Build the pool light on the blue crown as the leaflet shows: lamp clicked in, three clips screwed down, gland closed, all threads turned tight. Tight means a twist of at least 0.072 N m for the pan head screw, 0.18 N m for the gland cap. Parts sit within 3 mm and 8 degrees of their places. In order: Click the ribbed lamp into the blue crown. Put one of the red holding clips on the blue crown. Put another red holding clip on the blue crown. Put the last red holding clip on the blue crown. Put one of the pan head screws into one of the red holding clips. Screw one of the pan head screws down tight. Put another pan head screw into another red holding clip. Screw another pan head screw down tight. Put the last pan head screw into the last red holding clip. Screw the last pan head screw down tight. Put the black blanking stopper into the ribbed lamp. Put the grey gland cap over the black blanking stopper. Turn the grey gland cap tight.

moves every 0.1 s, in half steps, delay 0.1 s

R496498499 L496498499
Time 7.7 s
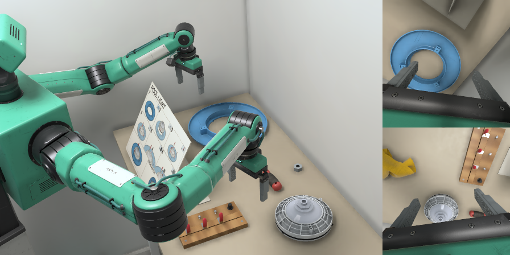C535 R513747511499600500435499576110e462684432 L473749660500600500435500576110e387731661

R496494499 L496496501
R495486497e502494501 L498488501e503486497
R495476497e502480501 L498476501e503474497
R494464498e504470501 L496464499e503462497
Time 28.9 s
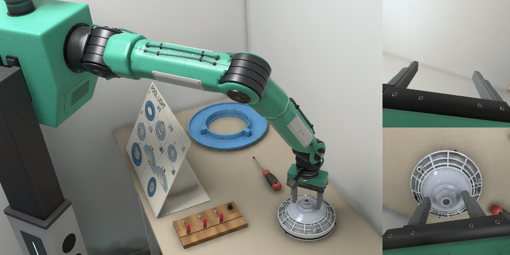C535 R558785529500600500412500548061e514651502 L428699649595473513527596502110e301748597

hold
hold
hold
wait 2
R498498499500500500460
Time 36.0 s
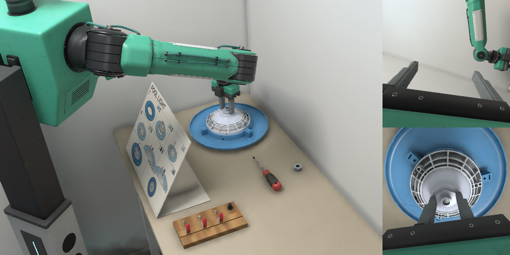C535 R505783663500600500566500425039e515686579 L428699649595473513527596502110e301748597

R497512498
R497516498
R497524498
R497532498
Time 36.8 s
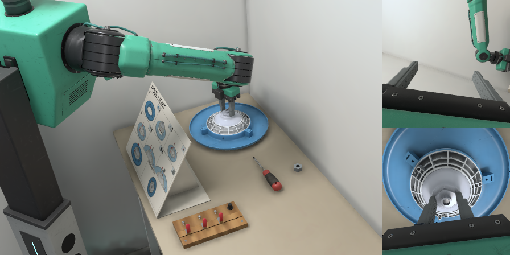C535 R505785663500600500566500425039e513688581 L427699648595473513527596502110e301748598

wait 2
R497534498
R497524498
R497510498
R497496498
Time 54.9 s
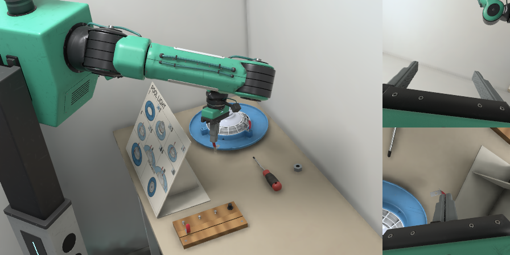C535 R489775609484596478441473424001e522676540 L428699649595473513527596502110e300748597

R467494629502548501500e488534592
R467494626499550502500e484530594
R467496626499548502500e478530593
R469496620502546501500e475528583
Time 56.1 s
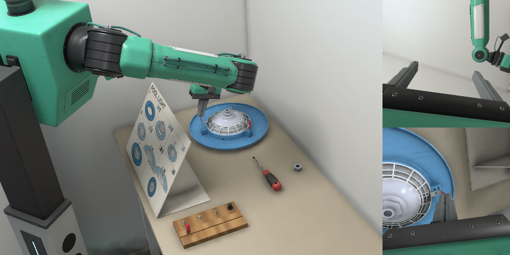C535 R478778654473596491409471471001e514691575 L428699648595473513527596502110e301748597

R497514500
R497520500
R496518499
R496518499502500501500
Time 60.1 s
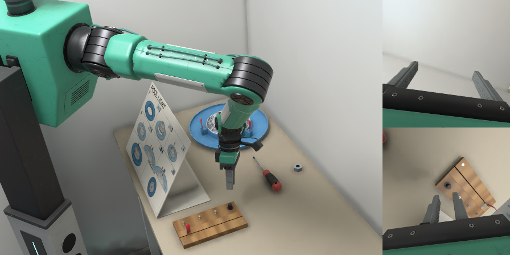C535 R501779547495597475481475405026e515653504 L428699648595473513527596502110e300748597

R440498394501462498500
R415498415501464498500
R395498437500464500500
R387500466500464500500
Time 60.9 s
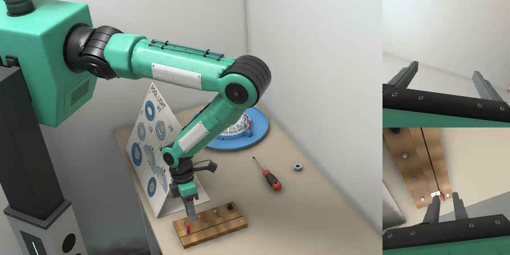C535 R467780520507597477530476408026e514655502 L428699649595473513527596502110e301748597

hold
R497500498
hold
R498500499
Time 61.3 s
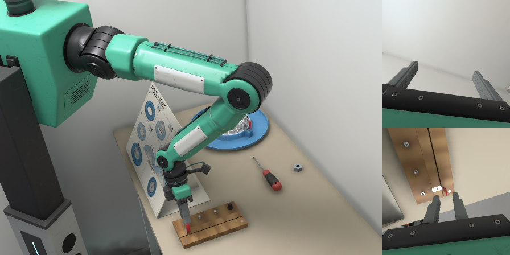C535 R464782520508597477532476408026e514659504 L428699649595473513527596502110e301748597

R500512497500498500500
R500524493
R500528490
R500526493e506520516
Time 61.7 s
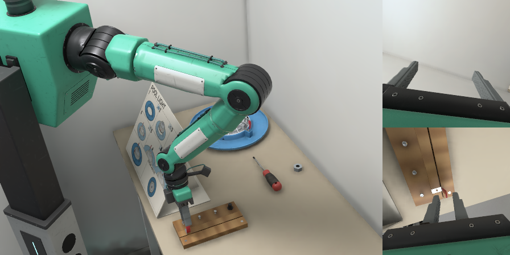C535 R465785519508597477533476409026e515661505 L428699649595473513527596502110e301748597

R498516496
hold
R497498498
hold
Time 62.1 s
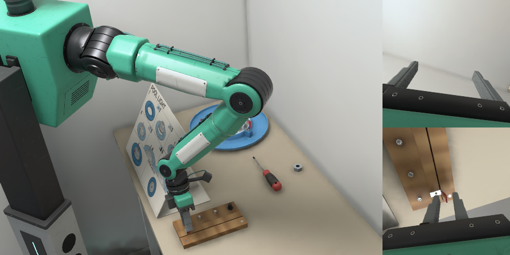C535 R465789518508597477533476409026e515664507 L428699649595473513527596502110e301748597

hold
hold
R497498500500500500474
hold
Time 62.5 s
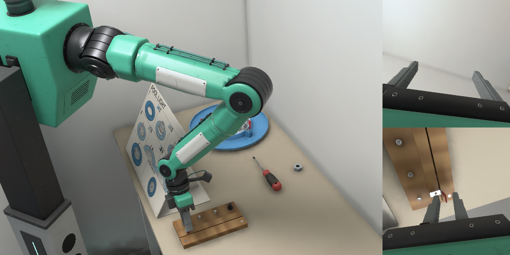C535 R465789518508597477533476409026e515664507 L428699649595473513527596502110e301748597

hold
hold
R498484499
R498456499
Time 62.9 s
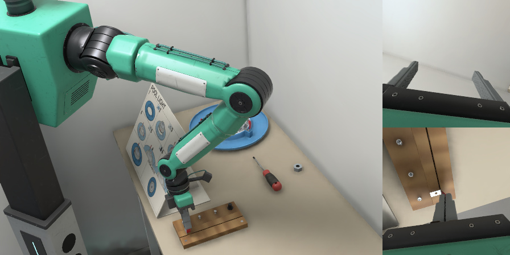C535 R465788519508597477533476409001e515664507 L428699649595473513527596502110e301748597

R517440507500516500500
R548442519500544500500
R578458536500568500500
R595474553500584500500
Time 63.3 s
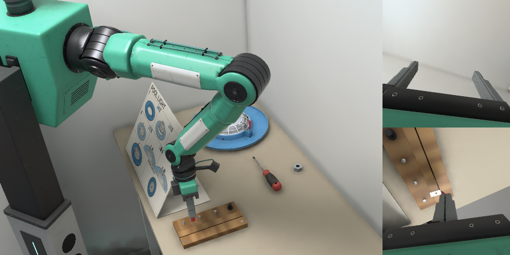C535 R472777521503597476514476404001e513651500 L428699648595473513527596502110e301748598

R596482573500592500500
R588484590500596500500
R572486603499594502500
R559486613500594503500
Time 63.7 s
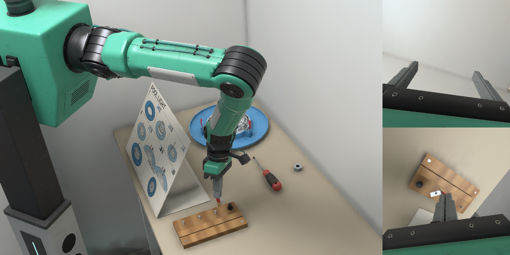C535 R492774538487597479451475416001e511644497 L428699649595473513527596502110e301748597

R546486621500594503500
R537484627500594500500
R526486629500592500500
R518486630500592503500
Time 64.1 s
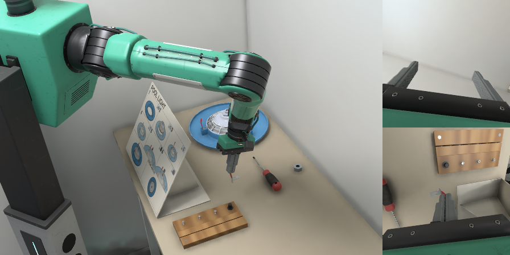C535 R502771564475597491410474465001e514651502 L428699649595473513527596502110e301748597

R512486636500594503500
R509484636502594501500
R506484637500594500500e519534556
R504484636502594501500e519530563
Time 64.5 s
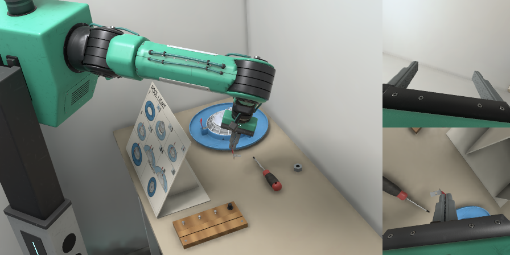C535 R506769592474596509409472530001e518659511 L428699649595473513527596502110e300748597

R505486634502594501500
R505486634502596501500
R505486634503596500500
R507484632503594500500
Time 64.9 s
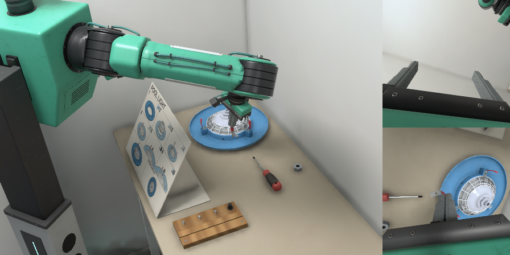C535 R507766621484596524449471581001e522666525 L428699649595473513527596502110e300748597

R508486631503590500500
R508486631503582500500
R506490629503566500500e495540614
R506494629500546500500e488534621
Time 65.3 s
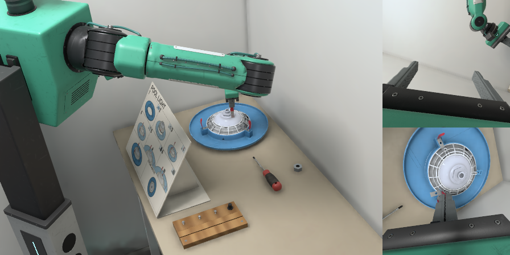C535 R509764649501595530505470595001e523675544 L428699649595473513527596502110e300748597

R505496631500526500500e481530624
R501496630e473526621
R499514619501502498500e465528615
R500542603
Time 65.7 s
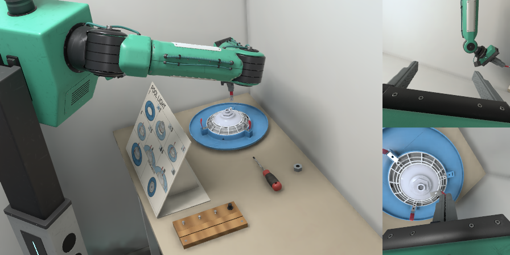C535 R510764677505596529520471593001e519682569 L428699649595473513527596502110e301748597

R499564570
R499566536
R500546510
R500522497
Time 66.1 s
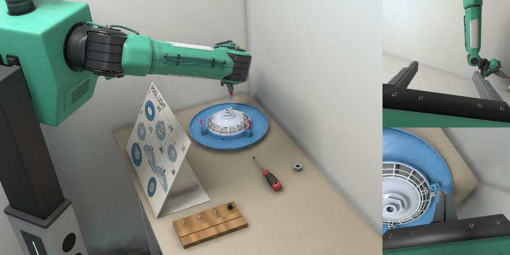C535 R511776690506596529521471593001e511689586 L428699649595473513527596502110e300748597

hold
hold
R498498499
R497504500
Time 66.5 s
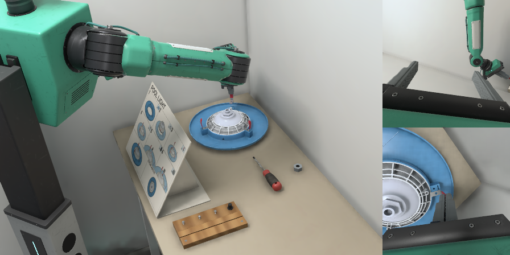C535 R511778690506595529520470593001e510691587 L428699648595473513527596502110e300748597

R497514500498500499500
R497520498
R496516499
R496514499
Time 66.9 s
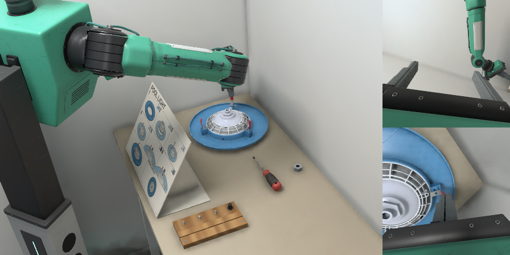C535 R511781690506596529520471594001e509692588 L428699649595473513527596502110e300748597

R498512499
R498514499
R498516499
R498514499
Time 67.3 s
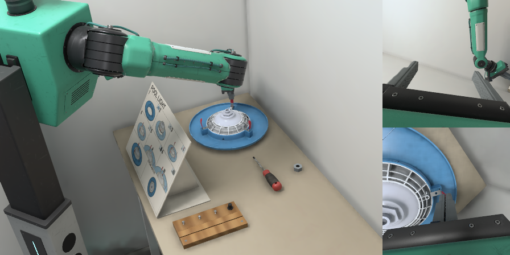C535 R511785690506596529520471593001e507694589 L428699649595473513527596502110e300748597

hold
R497502498
hold
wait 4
R496502495500500500521
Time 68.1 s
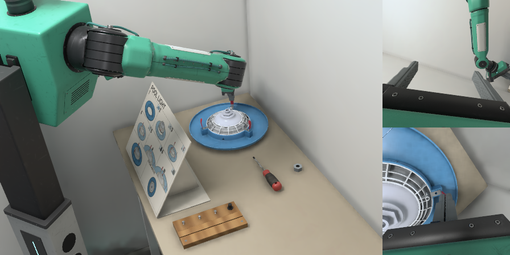C535 R511786690506596529520471593001e507695589 L428699649595473513527596502110e300748597

Re500496503
hold
hold
R495484497
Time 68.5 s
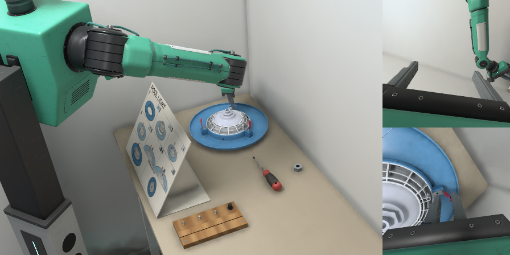C535 R511787690506596529520471593022e507694589 L428699649595473513527596502110e300748597

R494462491
R498452469
R502460435
R505476403
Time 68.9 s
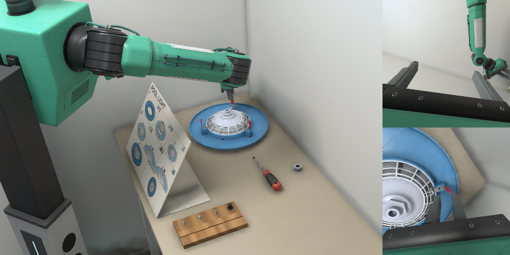C535 R510780685506596529520470593022e510691585 L428699649595473513527596502110e300748597

R507490383e539474400
R507498373e534472394
R508500371e526472394
R507502370e519472393
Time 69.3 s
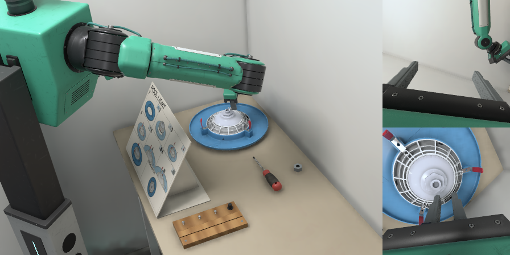C535 R512778661506595529520470593022e519686564 L428699648595473513527596502110e300748597

R507504373e511470398
R505508371e506466401
R508510371
R505510371498498499500
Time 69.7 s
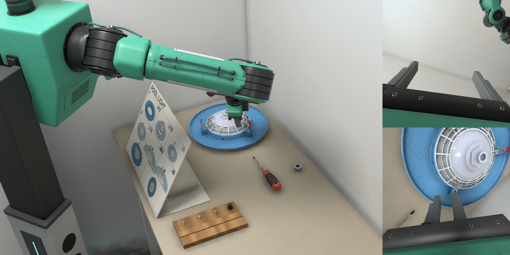C535 R514779634506596529520470593022e521679541 L428699649595473513527596502110e300748597

R508508368496496499500
R507508370492492501500
R507510370490490503500
R505510371490488503500
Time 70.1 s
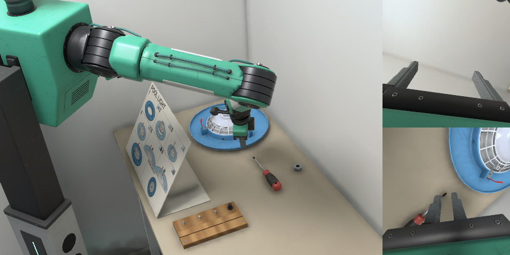C535 R516781606505597526516474595022e520670522 L428699648595473513527596502110e300748597

R507510370490486500500
R505508369490486500500
R503508367489488502500
R498508368487488501500
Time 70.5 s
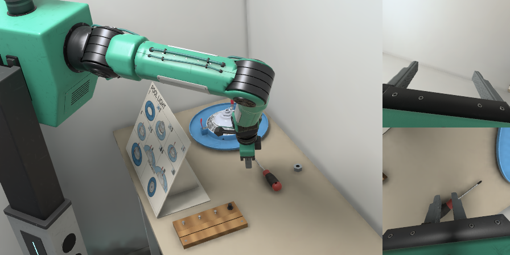C535 R518784578502598519507480598022e517659509 L428699649595473513527596502110e300748598

R492510369488488499500
R478510372488486499500
R462508375488486499500
R436508393488486499500
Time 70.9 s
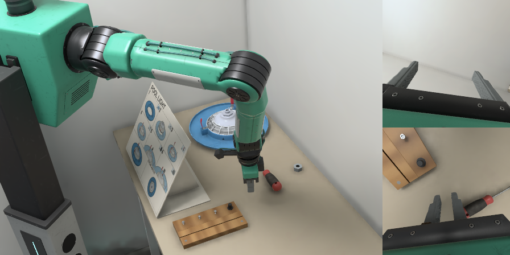C535 R516786551500599511498489599022e514650501 L428699649595473513527596502110e300748598

R407510424488488499500
R391510464488488499500
R390510496490488500500
R412512513493490500500
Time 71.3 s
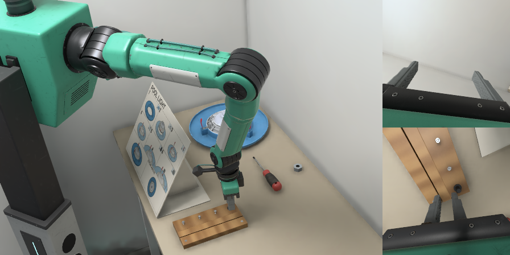C535 R496788538500600503489497599022e513648500 L428699648595473513527596502110e300748598

R438518518494494498500
R463518511496496499500
R483510503
hold
